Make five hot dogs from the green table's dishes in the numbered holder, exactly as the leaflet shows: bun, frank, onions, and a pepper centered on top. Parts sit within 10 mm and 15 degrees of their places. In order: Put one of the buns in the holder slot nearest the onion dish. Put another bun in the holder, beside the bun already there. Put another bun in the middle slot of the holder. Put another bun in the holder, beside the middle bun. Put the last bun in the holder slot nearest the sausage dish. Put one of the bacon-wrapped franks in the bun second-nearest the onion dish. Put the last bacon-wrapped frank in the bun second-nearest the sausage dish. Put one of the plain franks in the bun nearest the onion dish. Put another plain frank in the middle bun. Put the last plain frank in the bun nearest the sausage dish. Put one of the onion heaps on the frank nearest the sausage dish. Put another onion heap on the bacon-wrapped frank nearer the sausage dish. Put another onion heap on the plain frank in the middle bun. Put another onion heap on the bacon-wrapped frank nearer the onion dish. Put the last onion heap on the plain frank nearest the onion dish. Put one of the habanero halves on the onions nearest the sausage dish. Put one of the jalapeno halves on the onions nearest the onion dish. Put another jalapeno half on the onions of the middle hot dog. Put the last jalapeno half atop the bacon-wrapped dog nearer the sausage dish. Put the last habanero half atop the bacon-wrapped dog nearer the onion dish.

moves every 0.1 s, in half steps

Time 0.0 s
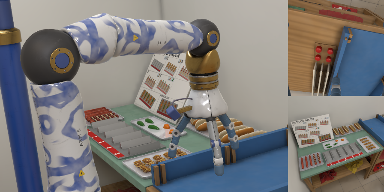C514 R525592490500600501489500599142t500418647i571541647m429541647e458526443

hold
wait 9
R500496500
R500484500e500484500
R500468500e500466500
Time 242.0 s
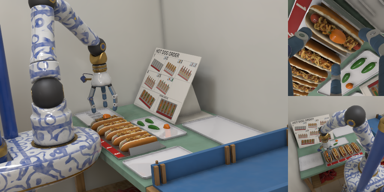C514 R446624729501600500586500552097t500442652i549528652m452528652e408510678

Rm477513494
Rt500488496
hold
hold
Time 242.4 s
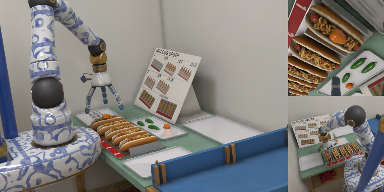C514 R446624729501600500586500552142t500418647i571541647m429541647e408510678

hold
R510500498500508500500t500503500i499499499m501500500
R520502496500516500500t500511500i494496499m506497500
R535506490500528500500t500513500i490494500m511494500
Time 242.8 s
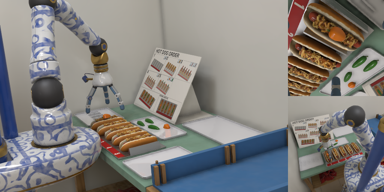C514 R448624728501600500589500547142t500421646i569540647m431540647e409510679

R550510486500540500500t500511500i490494500m510494500
R564512483500550500500t500508500i490494500m510494500e514516527
R572512482502556500500t500506500i490494500m510494500e517520531
R573512479502560500500t500505500i490494500m510494500
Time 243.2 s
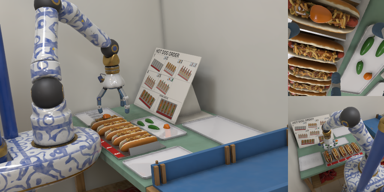C514 R461627725500600500599500513114t500435647i556532647m444532647e412513684

R575514479500560500500t500505500i490494500m510494500
R575514479500560500500t500506500i490494500m510494500
R574514481502560498500t500507500i490494500m510494500
R573512479502560498500t500508500i490494498m510494498
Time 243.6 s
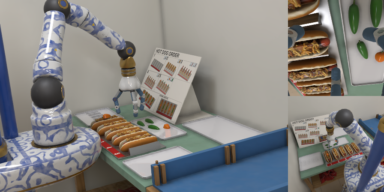C514 R477630721499600500594501467091t500441647i544525647m456525647e419519691

R573512479500558498500t500509500i489494494m510494494
R568512482500552498500t500509500i489494490m511494490
R556510485502544498500t500509500i489494488m511494488e526530525
R539506489502532500500t500511495i490495491m510494491
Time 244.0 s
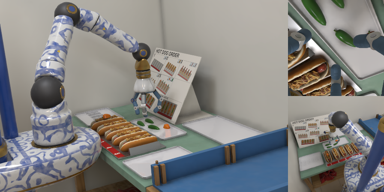C514 R490633717499600500577500436066t500451647i532518639m468518639e426526697

R525504492500520500500t500512491i492495495m508495495
R512502497500510500500t500512488i497498498m503499498
Rt500512491i497498500m503499500
Rt500509494m502499500
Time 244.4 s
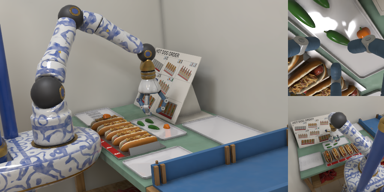C514 R495633716499600500567501426042t500468635i524513632m476514633e428528699

Rt500506499i499500500m501499500
Rt500498502i494497497m506496497
Rt500494502i499500500m501500500
Rt500500498
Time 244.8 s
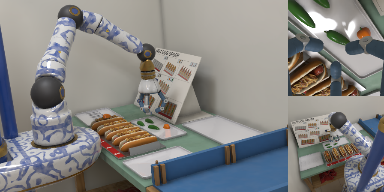C514 R495633716499600500568501426035t500470635i520512631m480511631e428528699

R500502498t500505497i502501501m498501501
R498510498500498498500t500506498
R498520498m499500500
R496532499500496500500i501500500
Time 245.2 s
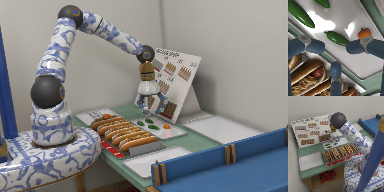C514 R494636716500600500568500427034t500474632i521513632m478512632e428528699

R496538499500496500500
R496536499500496498500
R498532498
R500524500
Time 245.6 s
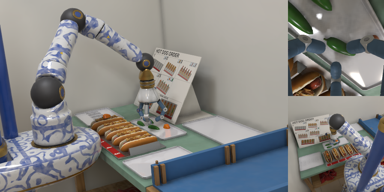C514 R494644716501600499570499429035t500474633i522513632m478513632e430531701

R500516500
R500510500
R500506500
hold
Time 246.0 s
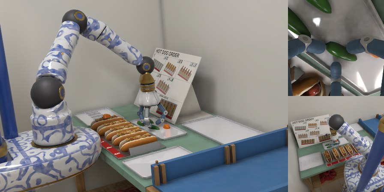C514 R494646716501600499570499429035t500474633i522513632m478513632e431533702

hold
Rt500502500i499499500m501499500
Rt500501500i499500500m501500500
Rt500503498i496498498m504498498
R500498500t500503500i497499500m503498500
Rt500501499i498499499m502499499
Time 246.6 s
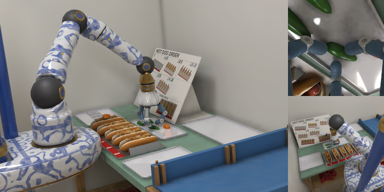C514 R494646716501600499570499429028t500478632i519511632m481511632e431533702

Rt500499501i500500501m500500501
Rt500499500m501500500
Rt500502500i497498499m504498499
Rt500500501i500500501m500500501
Rt500502500i497498499m502498499
Ri500500501m500500501
Rt500505500i496498500m503498500
hold
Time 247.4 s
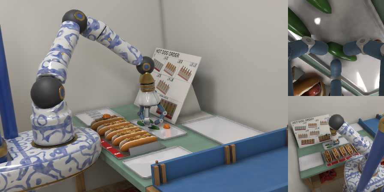C514 R494646716501600499570499429024t500480632i517510632m483509632e431533702

Rt500500501i499500500m501500500
Rt500502499i497498498m504498498
Rt500499500i501500500m500500501
Rt500503499i497498499m503498499
Rt500504498i495497497m505497497
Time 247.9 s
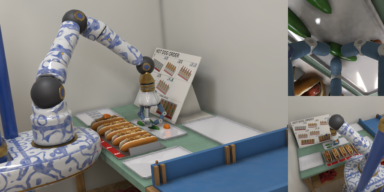C514 R494646716501600499570499429018t500482632i515508632m486508632e431533702

Rt500506497i492496496m507496496
Rt500500501i501501502m498501502
Ri504502503
R502500500
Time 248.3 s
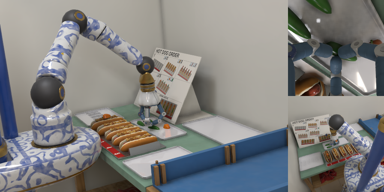C514 R494646716501600499570499429012t500485632i512507631m489507631e431533702

R506500499
R512500497m498502501
R516500496m498502501
R516500496m498502501
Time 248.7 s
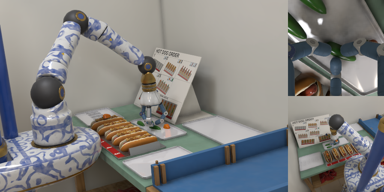C514 R496646715501600499570499429016t500484633i514508632m486508632e433533702

R512500497t500498500i501501500m497502501
Rt500493500i506504500m491505501
Rt500491500i508505500m489507500
Rm490506500
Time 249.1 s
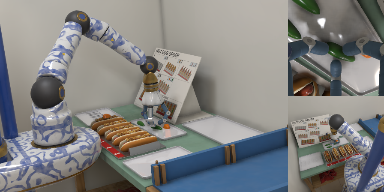C514 R497646715501600499570499429029t500478633i518511632m480512633e434534702

Rm497502500
Rm501499500
hold
R500494500
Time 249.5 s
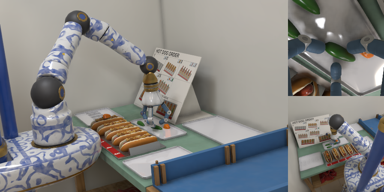C514 R497646715501600499570499429036t500474633i522513632m477513633e434534702

R500490500
R500486500
R500486500
R500490500
